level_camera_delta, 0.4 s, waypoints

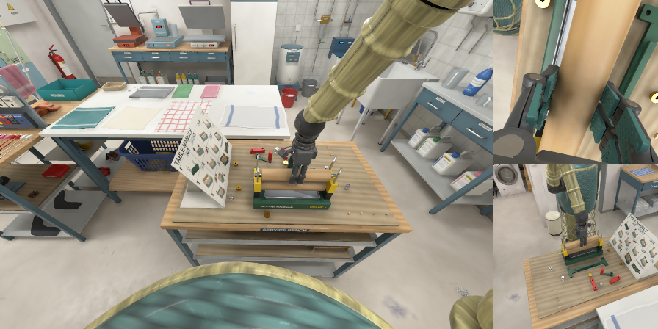R 188 515 458, 0 100 0, 2 0 100, 49. Base. Camera 685, 0 71 70, 100 0 0

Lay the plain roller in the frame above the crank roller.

R499507499500499500481 B500500500
